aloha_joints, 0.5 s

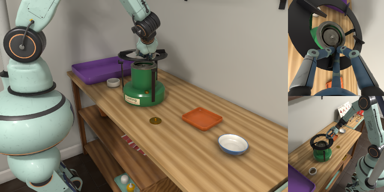R joints 20 25 118 72 49 -55, 500 6 267, 39 61 -69, 90 -43 13, 0, tips 0 -12 145, 8 2 147, -1 2 144. Torso joints 314. Base. Camera -111 -911 593, 48 75 -44, 84 -55 -1
[0.344, 0.434, 2.051, 1.259, 0.859, -0.961, 0.00, 0.000, -0.012, 0.145, 0.008, 0.002, 0.147, -0.001, 0.002, 0.144, 0.314, 0.000, 0.000, 0.000]

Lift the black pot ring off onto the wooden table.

[0.587, 0.370, 2.192, 1.345, 0.877, -1.068, 0.23, 0.000, 0.013, 0.128, -0.026, -0.015, 0.115, 0.027, -0.015, 0.116, 0.314, 0.000, 0.000, 0.000]
